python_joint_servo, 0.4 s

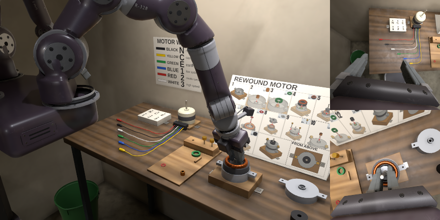R joints 41 40 56 65 102 13 49, 440 -448 96, 42 -6 -91, -16 -99 -1, 17. L joints 22 5 33 125 115 19 33, 402 256 293, 48 -11 -87, -22 -98 1, 94. Torso joints 870. Base. Camera -279 -745 571, 72 58 -37, 61 -79 -5
right.servo_j([0.709, 0.693, 0.985, 1.134, 1.776, 0.235, 0.857])
right.gripper.move(0.017)
left.servo_j([0.382, 0.082, 0.576, 2.186, 2.011, 0.324, 0.574])
left.gripper.move(0.094)
torso.move(0.870)
base.move(0.000, 0.000, 0.000)

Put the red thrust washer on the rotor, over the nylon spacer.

right.servo_j([0.705, 0.622, 0.885, 1.295, 1.703, 0.227, 0.934])
right.gripper.move(0.037)
left.servo_j([0.384, 0.082, 0.576, 2.187, 2.011, 0.325, 0.574])
